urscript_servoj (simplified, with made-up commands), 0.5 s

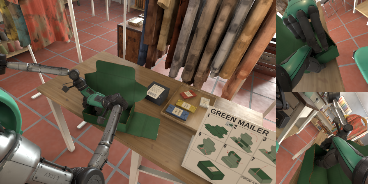R joints 16 28 -20 92 86 -75 -83, 421 -90 81, 12 36 -92, -10 93 35, 49, tips 15 15 125, 24 80 125, 6 79 126, -10 40 66, -21 39 60. L joints 57 18 -80 68 86 -51 -36, 452 -46 17, -15 3 -99, -21 98 6, 5, tips 15 -35 124, 21 -55 124, 4 -54 123, -12 -53 121, -27 -57 109. Torso joints 343. Base. Camera 26 -529 714, 68 32 -66, 49 -87 7
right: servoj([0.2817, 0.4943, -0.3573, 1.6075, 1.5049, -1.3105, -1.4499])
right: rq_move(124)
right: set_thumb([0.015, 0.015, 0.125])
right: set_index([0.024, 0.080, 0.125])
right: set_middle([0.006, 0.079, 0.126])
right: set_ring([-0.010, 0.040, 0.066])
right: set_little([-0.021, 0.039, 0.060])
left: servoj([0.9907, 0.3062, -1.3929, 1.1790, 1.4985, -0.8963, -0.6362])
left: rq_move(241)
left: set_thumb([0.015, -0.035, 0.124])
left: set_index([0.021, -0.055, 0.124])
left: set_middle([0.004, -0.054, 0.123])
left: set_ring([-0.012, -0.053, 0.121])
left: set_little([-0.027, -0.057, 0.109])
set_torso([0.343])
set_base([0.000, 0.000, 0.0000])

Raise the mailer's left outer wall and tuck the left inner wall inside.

right: servoj([0.2828, 0.4933, -0.3902, 1.5857, 1.4404, -1.2924, -1.4538])
right: rq_move(163)
right: set_thumb([0.016, 0.015, 0.125])
right: set_index([0.022, 0.053, 0.120])
right: set_middle([0.006, 0.078, 0.125])
right: set_little([-0.021, 0.039, 0.059])
left: servoj([0.9597, 0.3461, -1.3580, 1.2243, 1.5244, -0.8651, -0.6486])
left: rq_move(255)
left: set_thumb([0.016, -0.042, 0.123])
left: set_index([0.020, -0.053, 0.124])
left: set_middle([0.004, -0.055, 0.124])
left: set_ring([-0.012, -0.054, 0.121])
left: set_little([-0.027, -0.059, 0.109])
set_torso([0.342])
set_base([0.000, 0.000, 0.0001])
